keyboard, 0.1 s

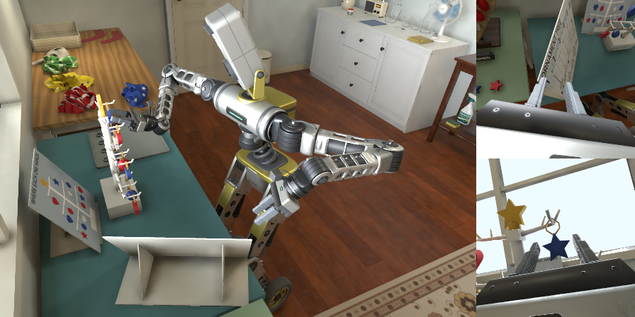R -476 672 1226, -79 -47 -39, -44 0 90, 64. L 75 709 722, -69 72 -8, -6 5 100, 36. Base. Camera 1026, 1 58 82, 100 -2 0

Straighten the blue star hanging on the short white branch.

R> a2
